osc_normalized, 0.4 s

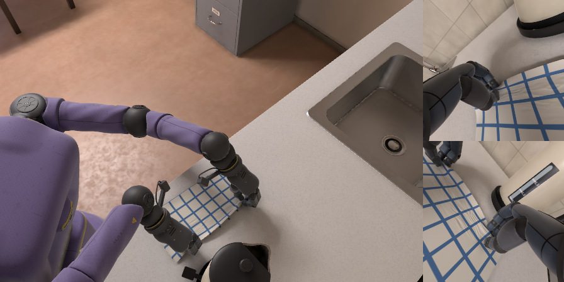R 613 -71 17, 2 -1 -100, 88 -48 2, 15, tips 17 24 106, 26 55 107, 7 55 107. L 761 64 13, 1 0 -100, -91 41 -1, 0, tips 18 -38 100, 26 -51 103, 7 -51 103. Camera 683 -332 919, -2 54 -84, 100 6 2

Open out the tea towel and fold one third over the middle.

[-0.028, 0.013, -0.004, -0.014, -0.017, -0.001, 0.97, -0.002, 0.041, -0.001, 0.000, -0.037, 0.001, 0.000, -0.037, 0.001, -0.030, 0.012, 0.001, -0.002, -0.019, 0.000, 1.00, 0.002, -0.021, -0.004, 0.000, 0.028, -0.005, 0.000, 0.028, -0.005]
